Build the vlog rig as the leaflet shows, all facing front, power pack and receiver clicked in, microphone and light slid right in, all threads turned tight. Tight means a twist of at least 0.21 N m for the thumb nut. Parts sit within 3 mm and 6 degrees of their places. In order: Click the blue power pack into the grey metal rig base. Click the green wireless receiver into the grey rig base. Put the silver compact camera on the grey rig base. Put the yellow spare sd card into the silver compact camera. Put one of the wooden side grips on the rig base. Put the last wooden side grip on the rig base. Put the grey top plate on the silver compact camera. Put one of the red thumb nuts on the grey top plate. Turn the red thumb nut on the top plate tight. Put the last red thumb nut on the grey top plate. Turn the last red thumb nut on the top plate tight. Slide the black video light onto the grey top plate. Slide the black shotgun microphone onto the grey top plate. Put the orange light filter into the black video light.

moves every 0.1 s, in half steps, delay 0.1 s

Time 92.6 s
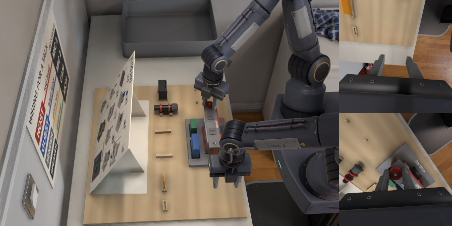C549 R534783501500600500583500444029e585670526 L539767410500600500600500505050e604670388

R502496500500464500500
R502496500500410500500
R502496500500386500500
R502500500500380500500e490510532
R502500500500380500500
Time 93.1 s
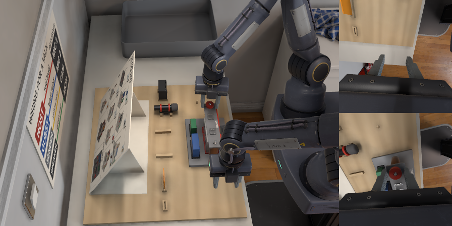C549 R534782500500600500600500503039e585671528 L539767410500600500600500505050e604670388

R502500502500380500500
R502498500498382500500
R502498500498382498500
R502500500500384500500
R502500500500382500500
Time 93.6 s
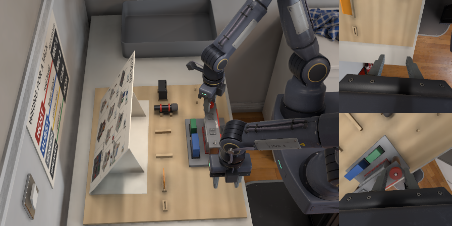C549 R534782501500600500540500591039e583673536 L539767410500600500600500505050e604670388

R502498500500382500500
R502498502500382500500
R502500500500382500500
R502500500500382500500
R502498500500384500500e489516525
